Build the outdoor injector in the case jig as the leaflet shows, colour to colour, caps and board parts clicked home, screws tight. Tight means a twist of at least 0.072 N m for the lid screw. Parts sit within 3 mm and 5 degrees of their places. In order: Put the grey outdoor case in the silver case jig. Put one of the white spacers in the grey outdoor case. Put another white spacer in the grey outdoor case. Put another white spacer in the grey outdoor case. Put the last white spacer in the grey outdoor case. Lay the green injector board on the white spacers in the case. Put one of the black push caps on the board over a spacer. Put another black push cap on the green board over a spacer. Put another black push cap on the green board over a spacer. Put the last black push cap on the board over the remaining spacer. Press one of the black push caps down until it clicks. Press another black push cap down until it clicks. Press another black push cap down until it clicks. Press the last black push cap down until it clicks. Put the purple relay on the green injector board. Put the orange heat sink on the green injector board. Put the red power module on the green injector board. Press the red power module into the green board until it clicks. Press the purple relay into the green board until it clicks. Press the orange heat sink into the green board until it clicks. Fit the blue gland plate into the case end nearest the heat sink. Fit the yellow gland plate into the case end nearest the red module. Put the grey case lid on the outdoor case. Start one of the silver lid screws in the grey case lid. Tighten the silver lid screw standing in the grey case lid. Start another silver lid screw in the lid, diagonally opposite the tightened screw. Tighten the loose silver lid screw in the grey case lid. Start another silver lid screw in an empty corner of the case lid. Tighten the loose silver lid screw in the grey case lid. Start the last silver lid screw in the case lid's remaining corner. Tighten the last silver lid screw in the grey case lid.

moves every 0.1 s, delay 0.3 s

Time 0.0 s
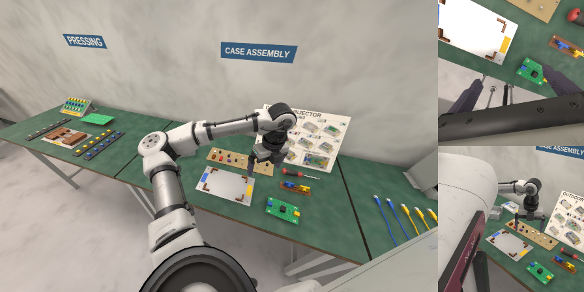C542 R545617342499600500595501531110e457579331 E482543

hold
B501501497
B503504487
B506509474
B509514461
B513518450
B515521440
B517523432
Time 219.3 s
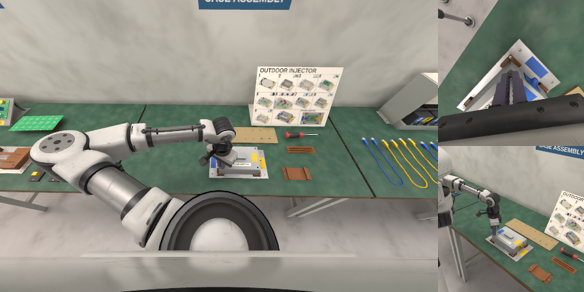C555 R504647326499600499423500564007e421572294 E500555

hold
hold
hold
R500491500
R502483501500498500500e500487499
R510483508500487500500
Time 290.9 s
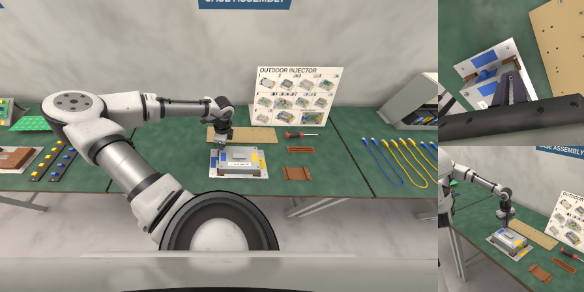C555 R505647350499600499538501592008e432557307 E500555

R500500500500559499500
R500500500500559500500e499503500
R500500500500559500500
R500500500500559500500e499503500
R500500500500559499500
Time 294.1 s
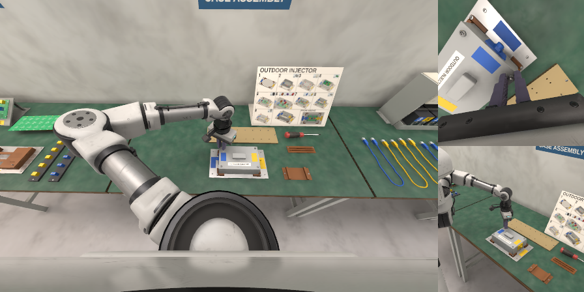C555 R505647350499600499414500552014e429567306 E500555

R500500500500441501500e500496500
R500500500500441501500
R500500500500441501500e500496500
R500500500500441500500
R500499500500441500500e500495499
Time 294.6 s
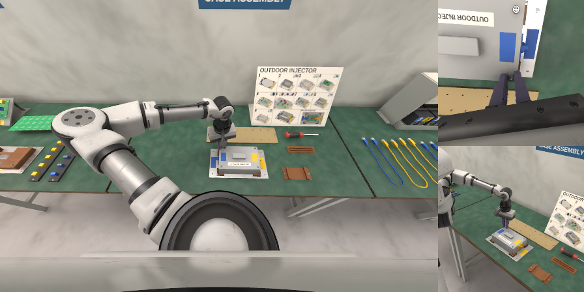C555 R505647350500600499411499454014e430565306 E500555

R500500500500441500500
R500500500500441501500e503495502
R500500499500441501500
R500500500500441500500e503494501
R500500500500441500500
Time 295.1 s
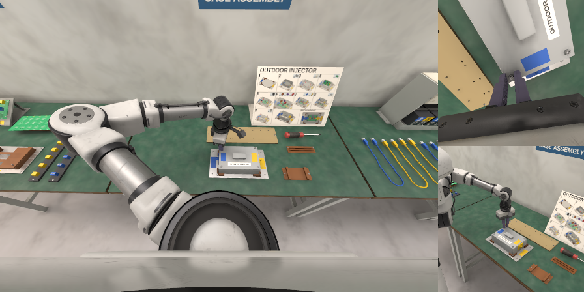C555 R505647350500600499495499400014e430564306 E500555

R500500500500441500500
R500500500500441500500e501496500
R500500500500441500500
R500499500500441501500e502494501
R501500500500442500500
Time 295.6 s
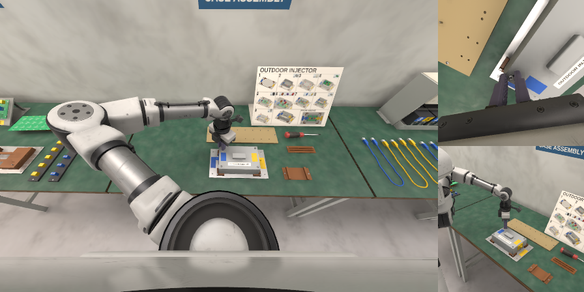C555 R505647350500600499584500446014e430562306 E500555

R500500500500442500500e503494501
R500500500500441500500
R500500500500441500500e503493501
R500500500500441500500
R500500500500444500494e503494501
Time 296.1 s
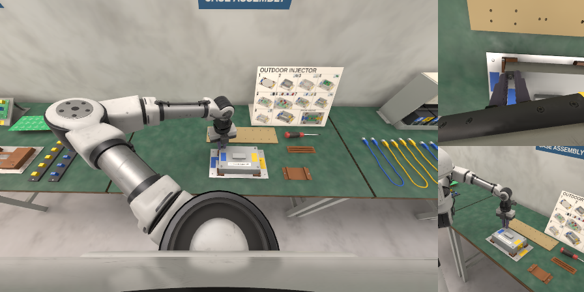C555 R505647350500600499589501545014e431559306 E500555

R500500500500460500500
hold
R500500500500515500500
R500500500500542500497e499504500
R500500500500556500500
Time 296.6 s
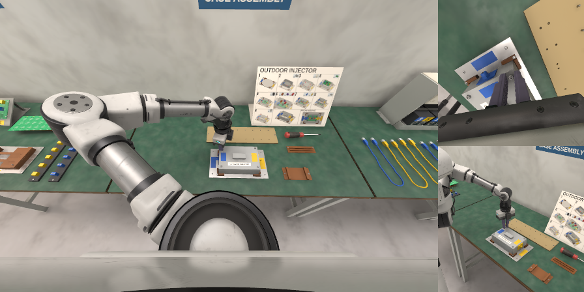C555 R505647350500600499523501597009e432557307 E500555

R500500501500559500500e499504500
R500500501500559500500
R500500500500559500500e499504500
R500500500500559499500
R500500500500559499500e500503500
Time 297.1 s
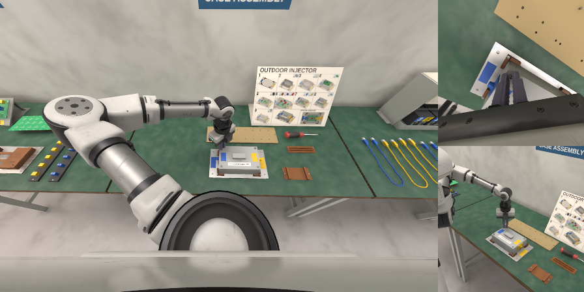C555 R505647350499600499585501553008e431560307 E500555

R500500501500559500500
R500500501500559500500
R500500501500559499500e498504499
R500500500500559499500
R500500500500559500500e499503500
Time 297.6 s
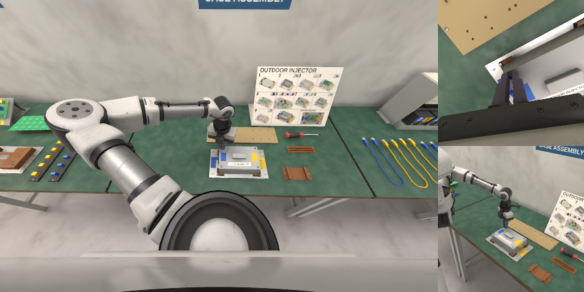C555 R505647350499600499583500444008e430562306 E500555

R500500500500559500500e499504500
R501500500500559499500e501502501
R501500500500559499500
R500500500500559499500e500502500
R500500500500559499500
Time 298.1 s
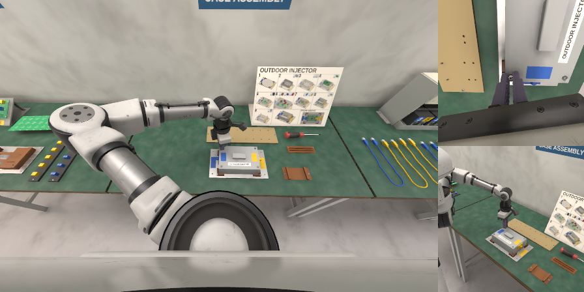C555 R505647350499600498503498400008e430564306 E500555

R500500500500559500500e499502500
R500500500500559500500
R500500500500559499500e499501499
R500500500500558499500
R500500500500558499500e499501499
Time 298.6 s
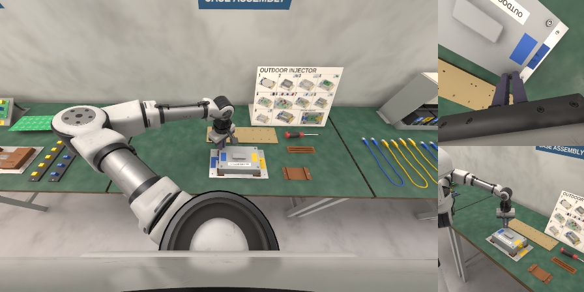C555 R505647350499600498415498447008e430566307 E500555

R500500500500556499506
R500500500500540500500
R500500500500518500500
R500500500500485500500e499497499
R500500500500458500500
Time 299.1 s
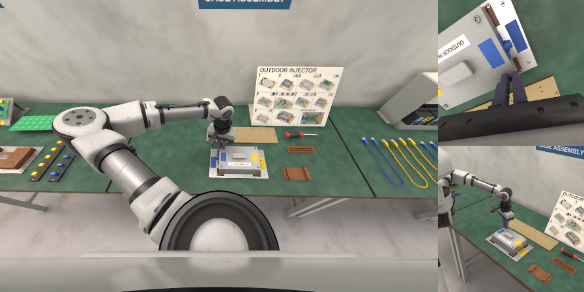C555 R505647350499600499412500547014e429567306 E500555

R500499500500444500500e501496500
R500500500500441500500
R500500500500441501500e500496500
R500500500500441501500
R500500500500441501500e500497500
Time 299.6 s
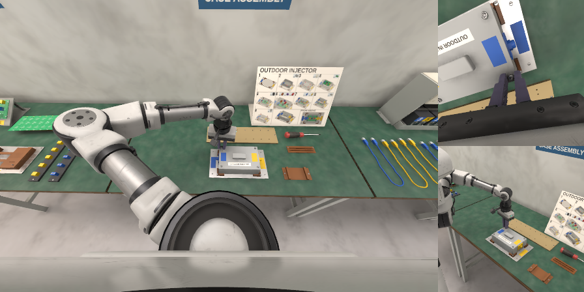C555 R505647350500600499400500495014e429566306 E500555

R500500500500441500500e500496499
R500500500500441500500
R500500500500441501500e500496500
R500500500500441501500
R500500500500441500500e500495499
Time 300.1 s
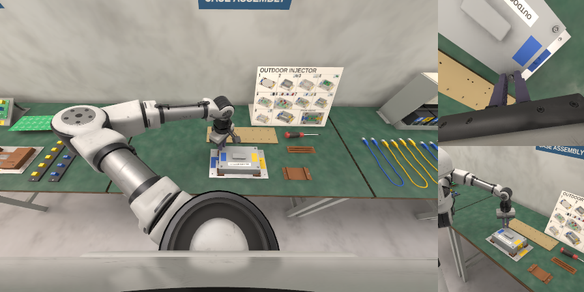C555 R505647350500600499464499407014e430564306 E500555

R500500500500441500500
R500500500500441501500e500496500
R500500500500441501500e502495501
R500500500500441500500
R500499500500441500500e501495500
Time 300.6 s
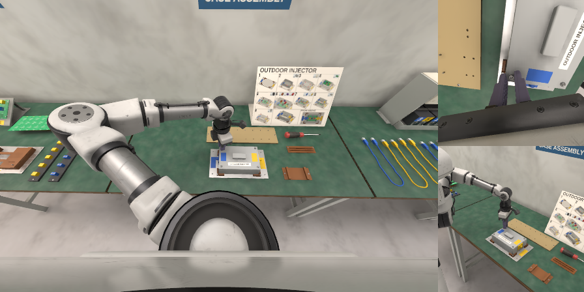C555 R505647350500600499555499416014e430563306 E500555

R500500500500441500500
R500500500500441501500e502494501
R501500500500441500500
R500500500500441500500e502493500
R500500500500441500500
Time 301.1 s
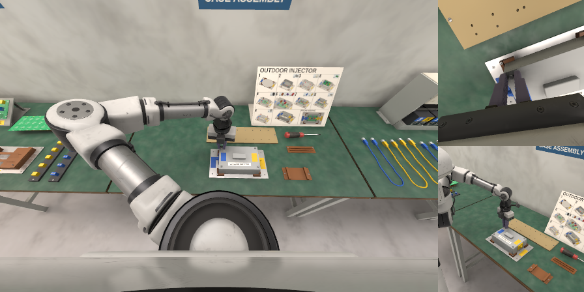C555 R505647350500600499600500506014e431561306 E500555

R500500500500441501500e502493501
R501500500500445500486
R500500500500461500500
R500500500500478500500e501497500
hold
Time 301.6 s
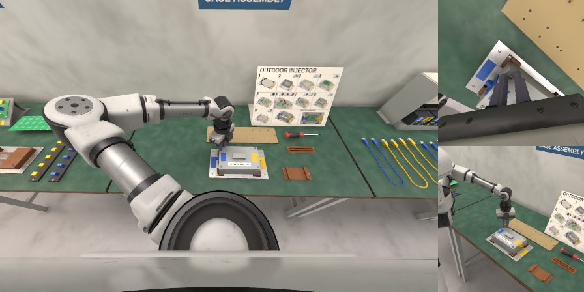C555 R505647350499600499545501589014e432558307 E500555

R500500500500498500500
hold
hold
hold
hold
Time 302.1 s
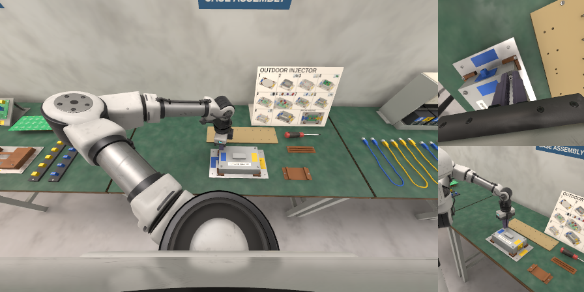C555 R505647350499600499518501598007e432557307 E500555

R500500500500523500500
R500500500500546500500e499503500
R500500500500558500500
R500500500500559499500e498504499
R500500500500559499500
R500500500500559500500e499504500
R500500500500559500500
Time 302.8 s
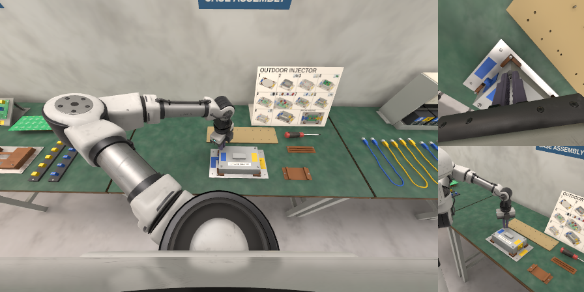C555 R505647350499600499572501569007e431559307 E500555

R500500500500559500500e499504500
R500500500500559500500
R500500500500559500500e499503500
R500500500500559499500
R500500500500559499500e499502499
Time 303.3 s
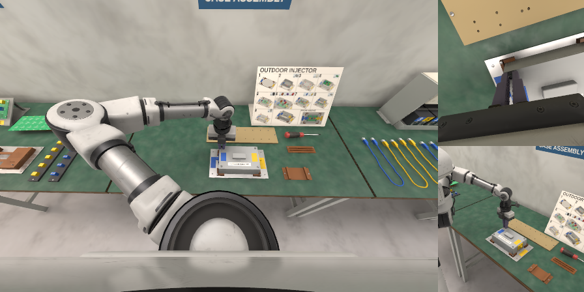C555 R505647350499600499593500462007e431562306 E500555

R500500500500559499500
R500500500500559500500e499502500
R500500500500559500500
R500500500500560500500e499502500
R500500500500560500500
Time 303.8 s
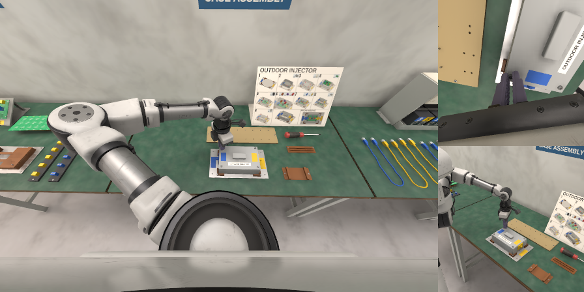C555 R505647350500600499525499403007e430564306 E500555

R500500500500560500500e501501501
R500500500500559499500
R500500500500559499500e499501499
R500500500500559499500
R500500500500560500500e501500501
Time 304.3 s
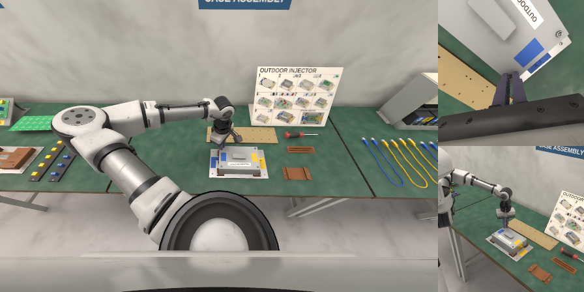C555 R505647350499600499421499438007e430565306 E500555

R500501500500560500500
R500501500500556500511e501501501
R500501500500540500500
R500501500500522500500
R500501500500509500500
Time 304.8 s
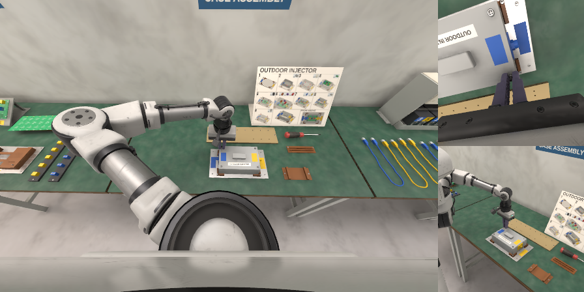C555 R505647350499600499404500527007e429566306 E500555

hold
hold
hold
hold
R500490500
